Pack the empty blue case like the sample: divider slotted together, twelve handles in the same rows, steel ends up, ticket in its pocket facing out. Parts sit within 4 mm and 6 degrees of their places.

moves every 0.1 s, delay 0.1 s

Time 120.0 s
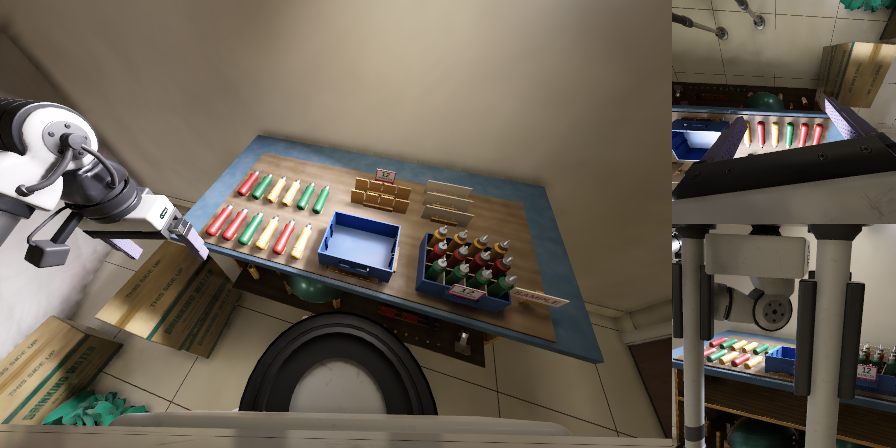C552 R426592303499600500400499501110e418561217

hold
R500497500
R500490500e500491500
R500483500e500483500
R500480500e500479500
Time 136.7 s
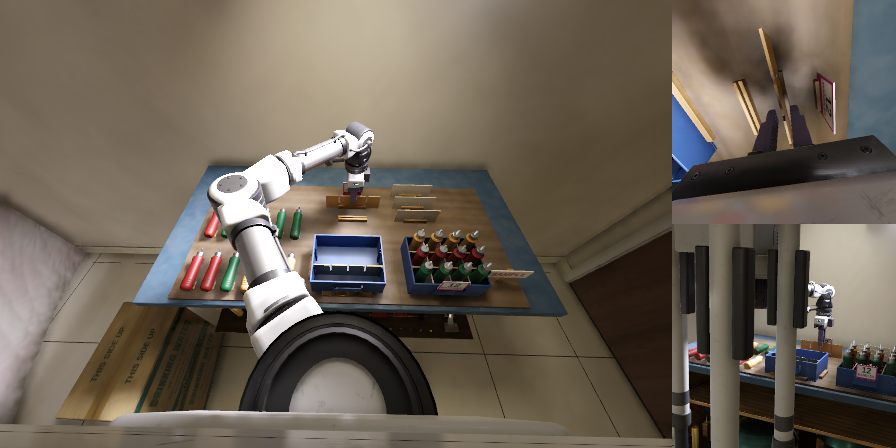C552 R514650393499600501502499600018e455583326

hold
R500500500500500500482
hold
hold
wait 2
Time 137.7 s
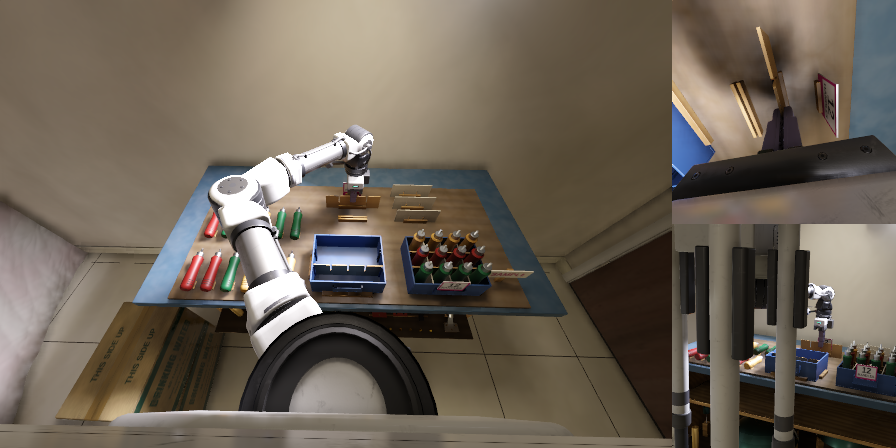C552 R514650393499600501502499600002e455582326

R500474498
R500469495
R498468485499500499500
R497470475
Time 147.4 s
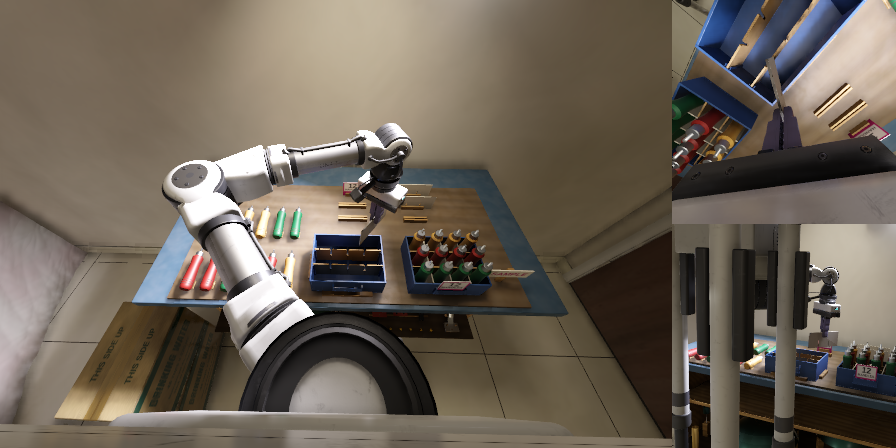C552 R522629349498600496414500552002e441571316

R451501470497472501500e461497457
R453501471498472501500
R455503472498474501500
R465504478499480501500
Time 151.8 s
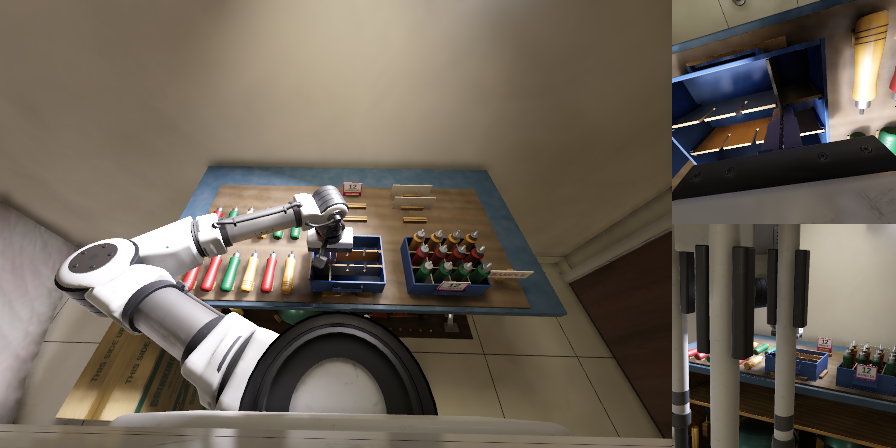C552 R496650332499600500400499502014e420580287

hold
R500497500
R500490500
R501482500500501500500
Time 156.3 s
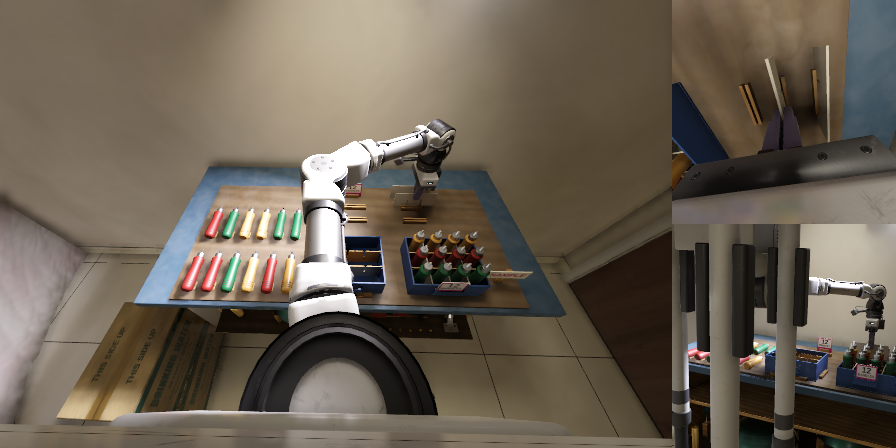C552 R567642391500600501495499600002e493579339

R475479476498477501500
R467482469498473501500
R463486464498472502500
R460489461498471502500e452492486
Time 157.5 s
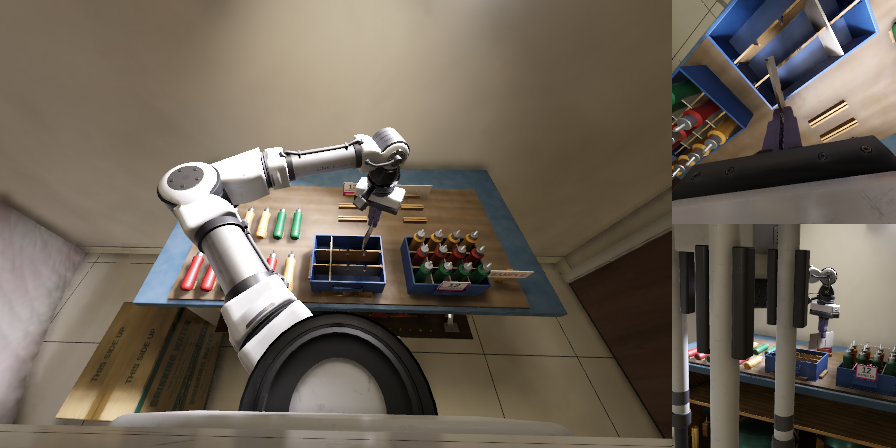C552 R522630346498600495406500534002e440570315

R462502462498473501500e464497460
R470503470498479501500
R480504479498486501500
R490503490
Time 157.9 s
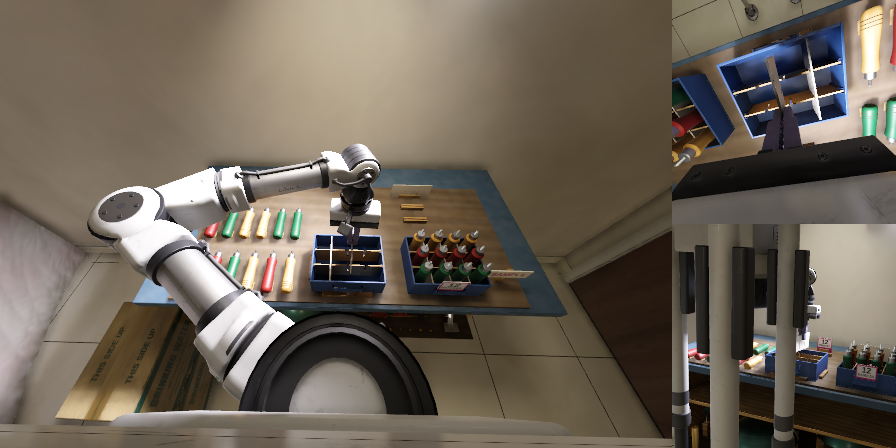C552 R509631334499600492400500503002e428570301

R496501497500498500500
R500500500
hold
hold
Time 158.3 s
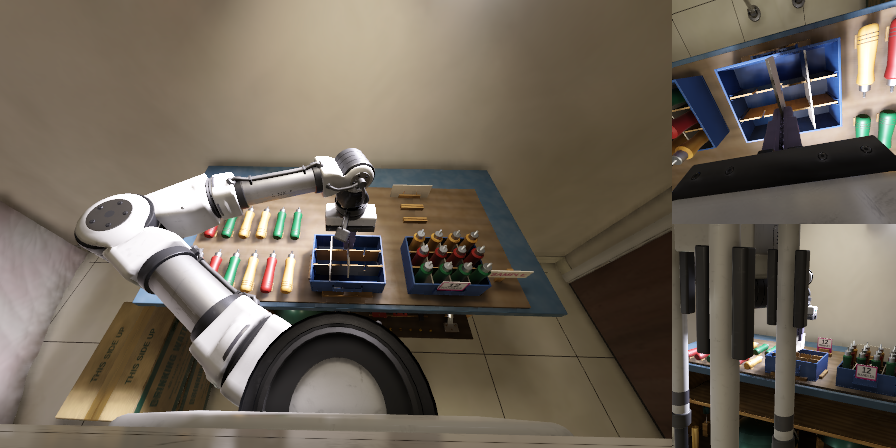C552 R508631333500600492400500502002e427570300

R500501500
R501503500501501500500
R501505500
R501507500
R500506501501500500500
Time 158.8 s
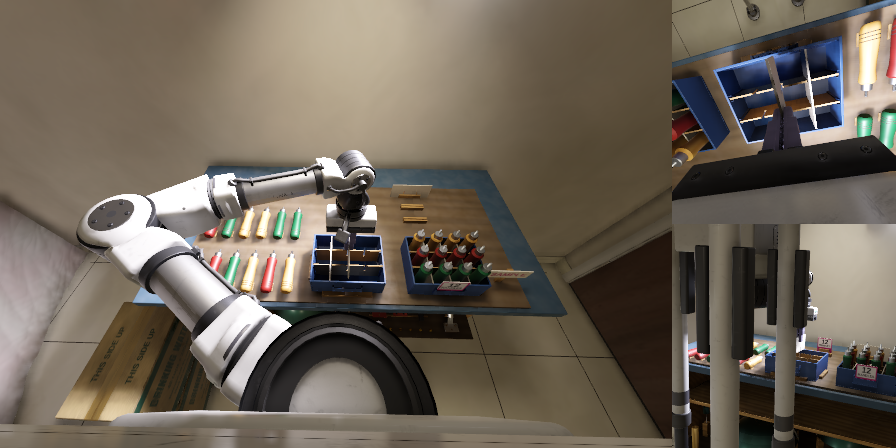C552 R509632333499600493400500502002e427571300

R500504501502500500500
R500502501
R500502501502500500500
R500502500502500500500
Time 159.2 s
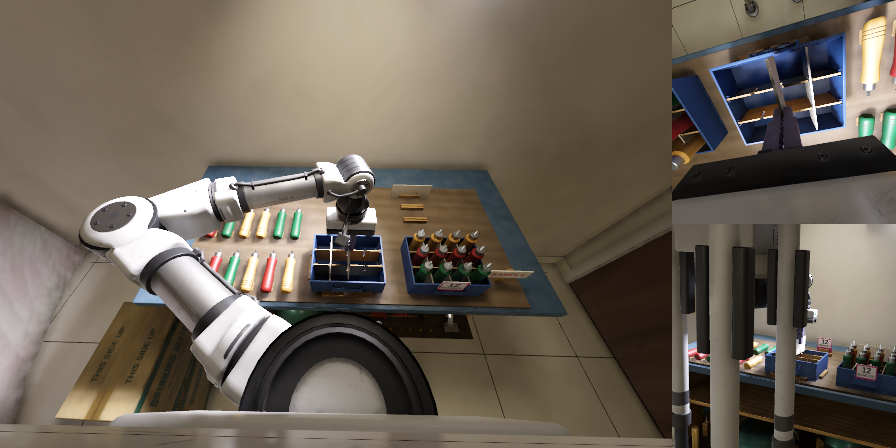C552 R509634333499600495400500502002e427571300

R500503500502500500500
R500503500502500500500
R500502500502500500500
R499503500502500500500
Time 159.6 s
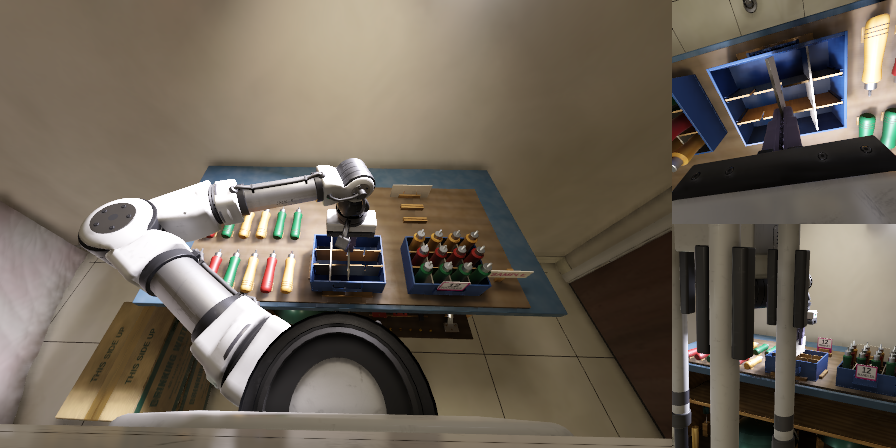C552 R509635333499600498400499502002e426572299

R499505500502500500500
R500509499502500500500
R500513499502500500500
R500517499
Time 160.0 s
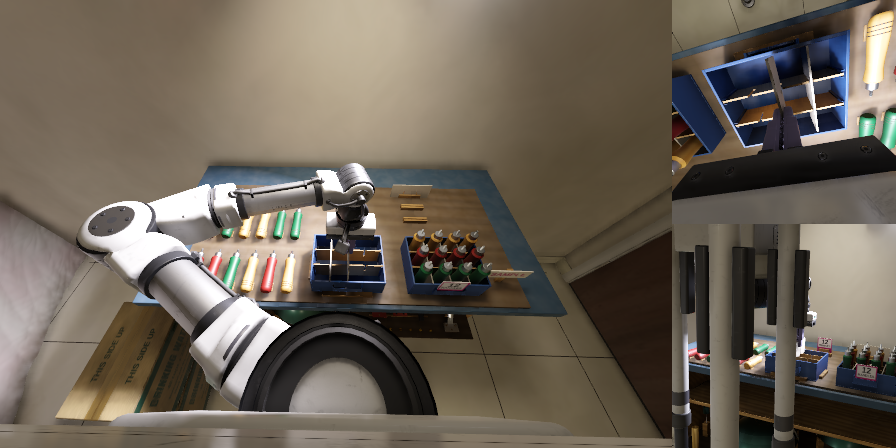C552 R509638332499600500400499503002e426574298

R500519499
R500520499e500507501
R500520500
R500516500
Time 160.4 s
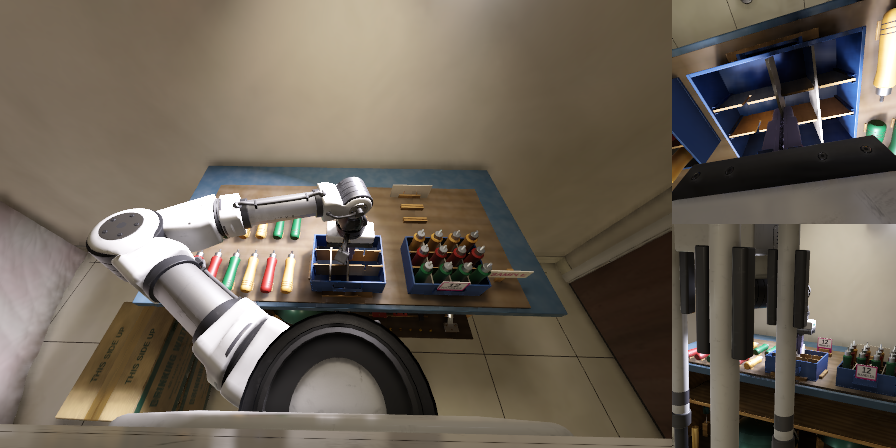C552 R509645332499600501400499503002e426577299

R500512500
R500507500
hold
hold
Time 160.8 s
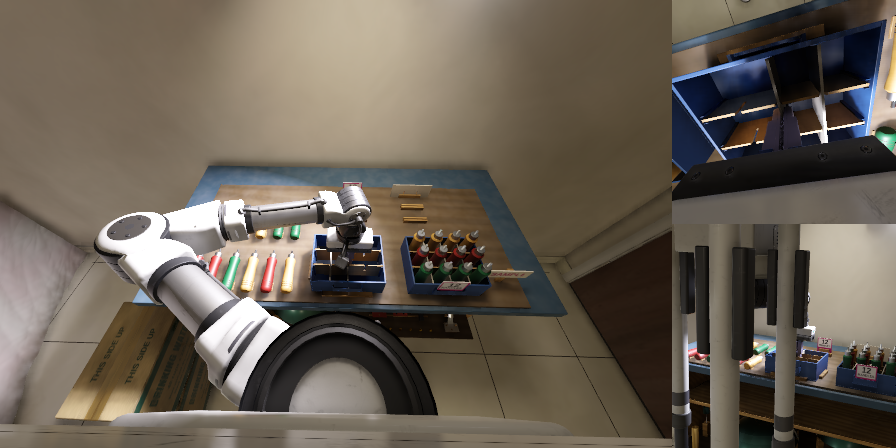C552 R508650332499600501400499503002e426579299

R500500500
hold
hold
hold
R500500500500500500514
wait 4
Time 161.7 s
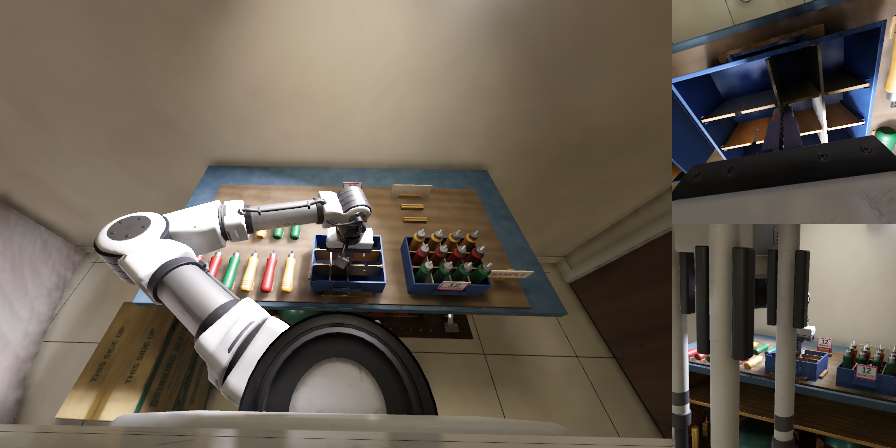C552 R508649332499600501400499503012e426579299

hold
R500497500
R500489500
R501481501
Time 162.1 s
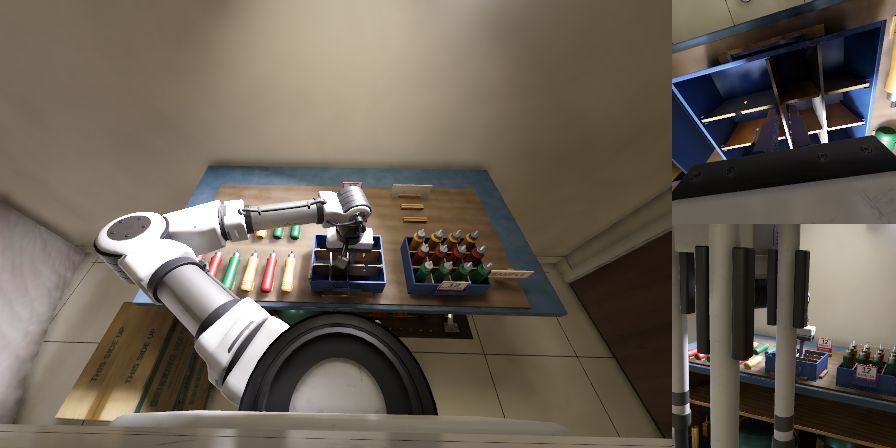C552 R508649332499600501400499503016e426578298

R503475503500502500500
R507475508500507500500
R515479519500515500500
R523485529500522500503e521491528
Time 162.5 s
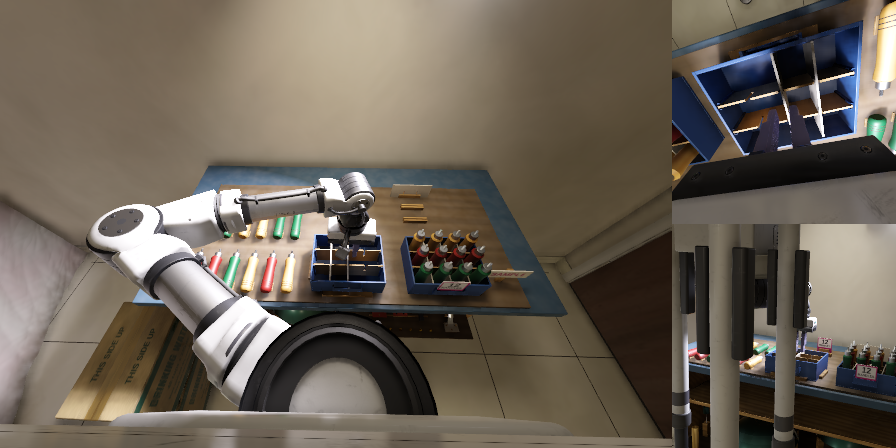C552 R511639335499600501400499509016e428574302

R530489537500526500500e529494535
R533492541500528500507e535497537
R535495543500528500500e538498536
R536498544500528500504
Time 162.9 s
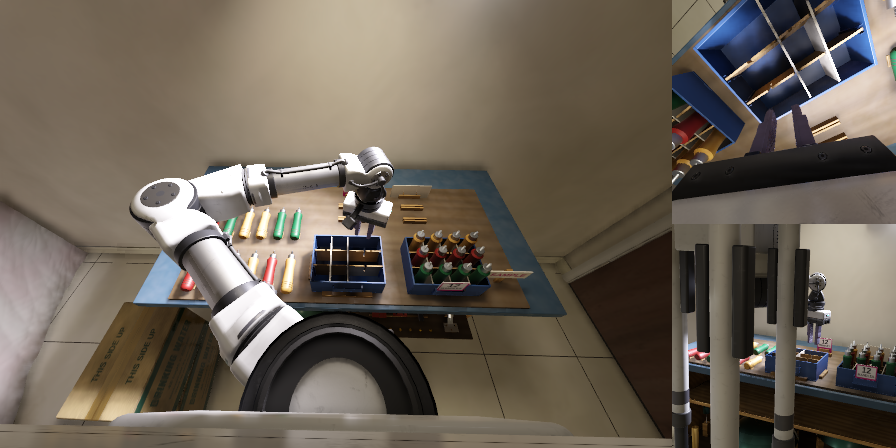C552 R523635350500600501411499545023e442572317

R536498545501528500500
R536500545501527500503
R536501545500527499500e545501526
R536502545500527499500
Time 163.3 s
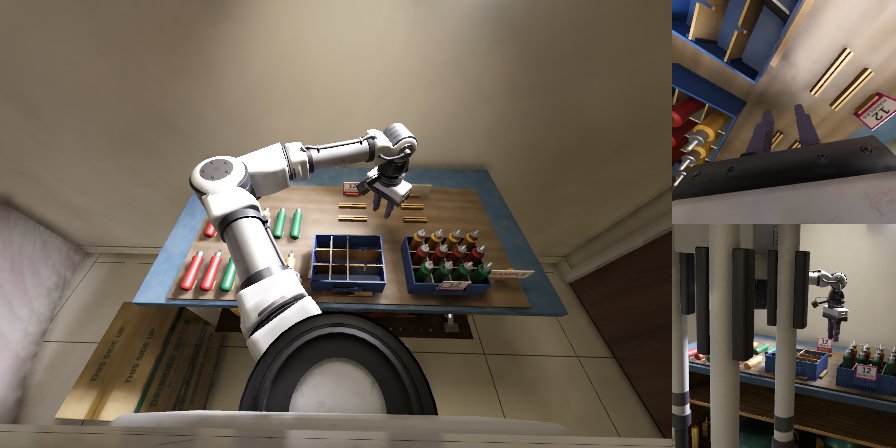C552 R538633369500600500435499576030e460573329

R536502545501526500500
R536503545501525500500
R536504545501525500500e553503515
R535505545501524500503e556504512
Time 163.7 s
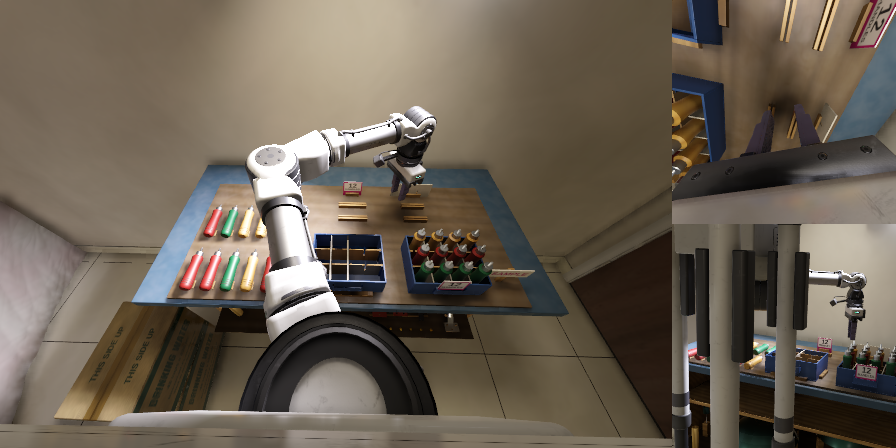C552 R552634387500600500467500594030e481574337

R535506545501522500500e560505509
R531507540501519500500e561506504
R523506530501514500500e550503501
R514504519501508500500
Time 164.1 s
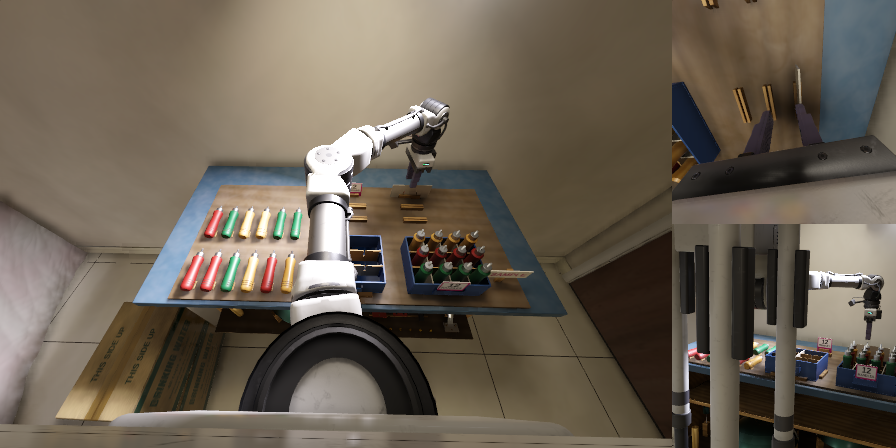C552 R566637404500600499496501600033e506576339

R506503510
R501502504501501500500
hold
hold
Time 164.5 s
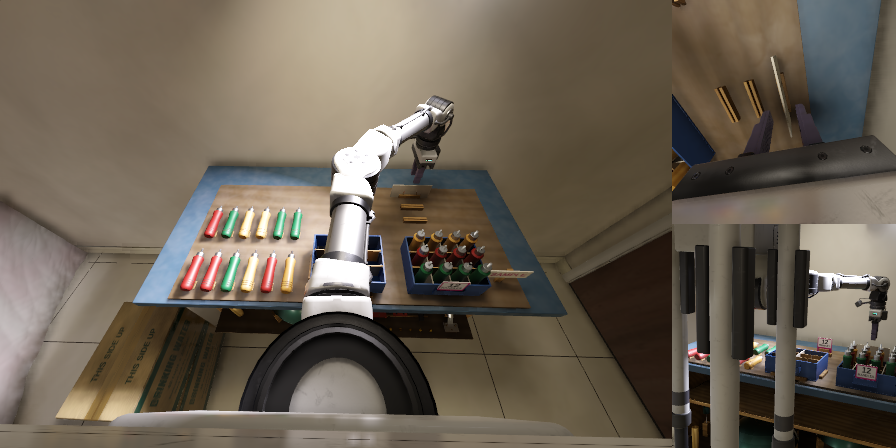C552 R568638407500600500501500600033e510577339

R500507499501500500495
R501514499501500500492
R500521499501500500500
R500523500501500500488
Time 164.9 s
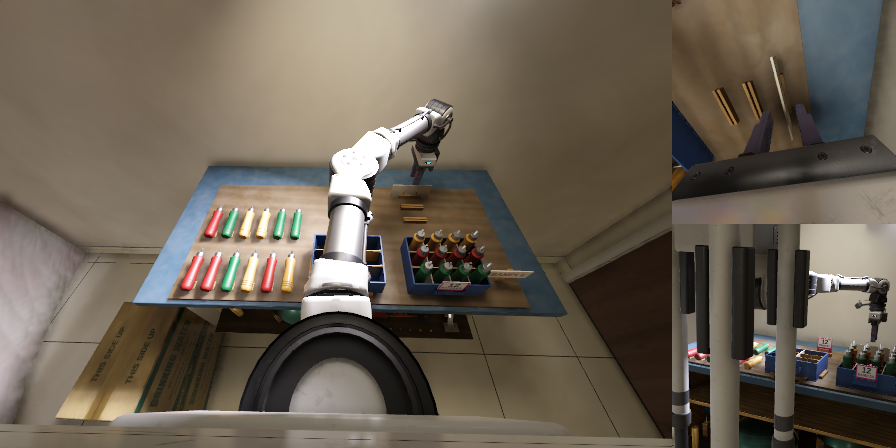C552 R569641407500600501502499600028e509580339

R500522500
R500517500500500500497
R500511500
R500506500500500500482
